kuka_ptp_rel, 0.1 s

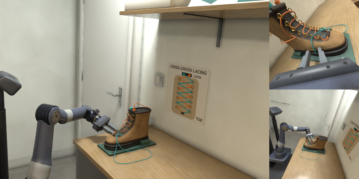R joints -33 20 78 -68 89 111, 523 57 70, 48 -79 -38, -88 -43 -21, 28. Torso joints 172. Base. Camera -205 -1167 642, 56 80 -21, 83 -56 6

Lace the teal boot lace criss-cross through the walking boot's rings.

PTP_REL {A1 0.30, A2 2.54, A3 -2.93, A4 -1.01, A5 4.11, A6 -1.36}
GRIP(22.5)
